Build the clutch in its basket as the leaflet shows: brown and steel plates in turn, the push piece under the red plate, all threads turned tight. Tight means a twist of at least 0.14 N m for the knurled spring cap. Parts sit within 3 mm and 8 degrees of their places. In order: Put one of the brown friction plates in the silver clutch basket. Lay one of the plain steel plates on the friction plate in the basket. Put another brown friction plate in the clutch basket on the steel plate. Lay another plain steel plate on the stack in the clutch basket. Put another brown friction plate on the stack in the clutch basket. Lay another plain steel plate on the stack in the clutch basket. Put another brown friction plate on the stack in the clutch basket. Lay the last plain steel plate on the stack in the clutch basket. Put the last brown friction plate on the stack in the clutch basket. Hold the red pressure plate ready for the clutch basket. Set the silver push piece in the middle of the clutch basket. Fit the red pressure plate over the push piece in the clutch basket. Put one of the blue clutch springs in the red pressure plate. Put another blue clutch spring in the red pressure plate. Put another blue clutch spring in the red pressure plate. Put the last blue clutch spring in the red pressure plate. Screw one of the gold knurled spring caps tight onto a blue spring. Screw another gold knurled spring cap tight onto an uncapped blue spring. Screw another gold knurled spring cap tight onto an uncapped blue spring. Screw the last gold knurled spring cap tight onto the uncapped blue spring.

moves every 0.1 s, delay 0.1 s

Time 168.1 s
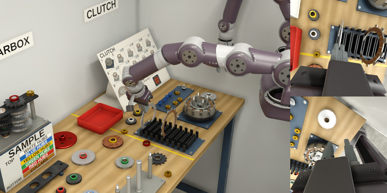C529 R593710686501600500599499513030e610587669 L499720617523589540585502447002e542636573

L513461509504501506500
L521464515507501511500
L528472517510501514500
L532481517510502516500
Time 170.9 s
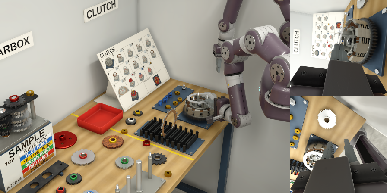C529 R593710686501600500599499513030e610587669 L568725640454517587507599485002e586650608

hold
L500499498501500500500
hold
hold
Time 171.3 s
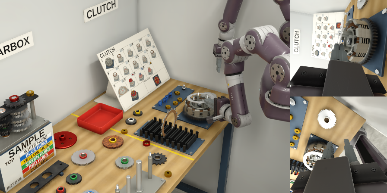C529 R593710686501600500599499513030e610587669 L568725640454516587507599485002e586650608

L500498499
hold
hold
L501505498
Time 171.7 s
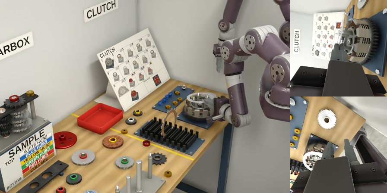C529 R593710686501600500599499513030e610587669 L567724640454516587507599485002e586650608

L502511498501499501500
L502511498
L501507499500500500511
hold
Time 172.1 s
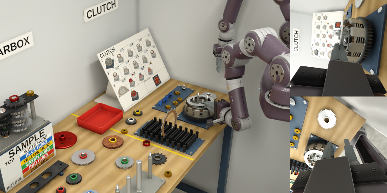C529 R593710686501600500599499513030e610587669 L568728640453515587506599486002e587654608

L501500498500500500500
hold
hold
L503499494
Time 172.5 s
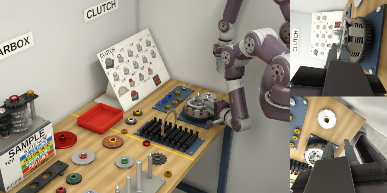C529 R593710686501600500599499513030e610587669 L568729640453516587506599486013e587655608

L506499489
L508498486
L507497487
L504498491
